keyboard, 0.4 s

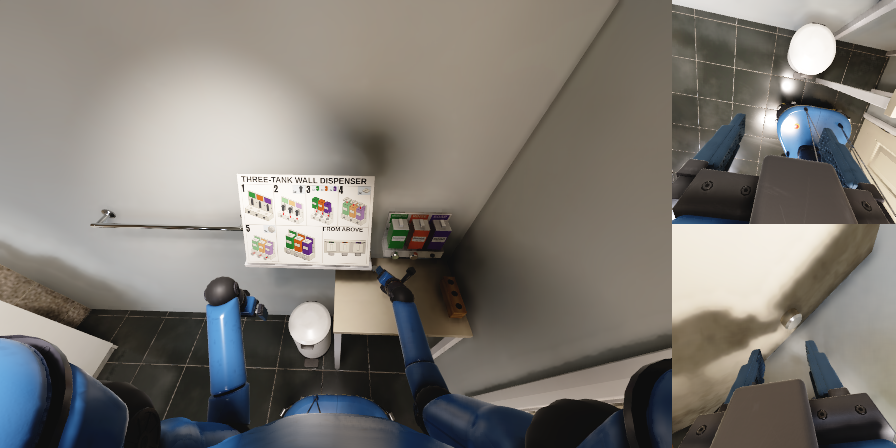R 211 864 500, -5 63 77, -79 -50 36, 54. L -289 759 282, 1 99 10, 100 0 -3, 94. Base. Camera 926, 0 74 68, 100 0 0

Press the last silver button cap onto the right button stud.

R> a18 f13 w9 k3 q6 l15
